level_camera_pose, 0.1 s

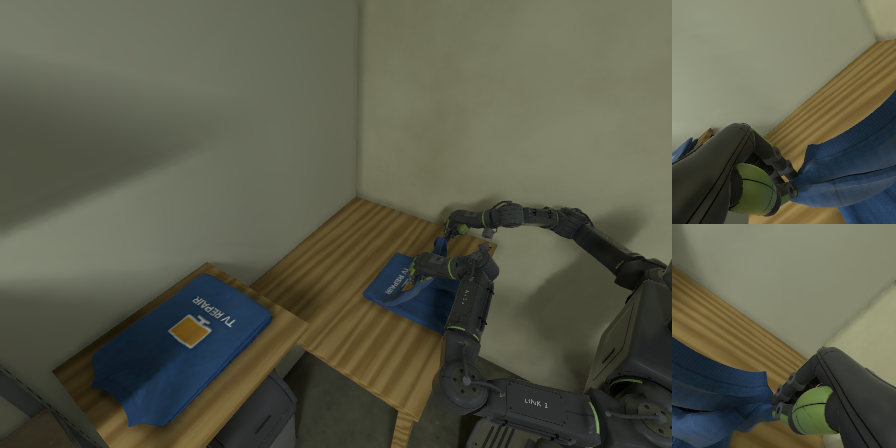R 381 731 882, -24 95 20, -72 -32 62, 0, tips 14 42 125, 21 53 126, 4 52 126, -12 47 122, -28 49 110. L 237 731 688, -24 95 19, 72 31 -63, 0, tips 15 -39 125, 22 -53 126, 3 -50 127, -12 -47 121, -28 -49 110. Base. Camera 1745, -1 60 80, 100 2 0
R595683470476595520428468562000t500500500i500500500m500500500r500500500l500500500 L559683422476595519572531437000t500500500i500500500m500500500r500500500l500500500 B500500500

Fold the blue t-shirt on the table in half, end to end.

R596682470476595520428468562000t504532485i499480492m501491495 L559682422476595519572531437000t504467484i497519491m502512493r500499500
